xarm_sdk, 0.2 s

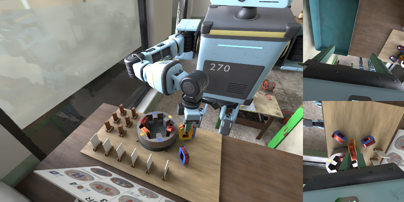R 434 -136 1021, 0 -1 -100, 93 36 0, 19. L 530 372 1229, 0 0 -100, 0 -100 0, 110. Base. Camera 840 -101 1474, -71 -33 -63, -39 92 -5
right.set_servo_cartesian([433.7, -136.5, 1021.2, 180.0, 0.4, 110.9])
right.set_gripper_position(143)
left.set_servo_cartesian([529.7, 371.6, 1228.8, 179.8, 0.1, -0.1])
left.set_gripper_position(850)
base.move(0.0, 0.0, 0.0)

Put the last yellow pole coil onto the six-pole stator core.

right.set_servo_cartesian([424.8, -159.2, 1046.6, 180.0, 0.4, 102.0])
right.set_gripper_position(74)
left.set_servo_cartesian([529.7, 371.4, 1228.5, 179.8, 0.1, -0.1])
base.move(0.1, 0.0, 0.0)
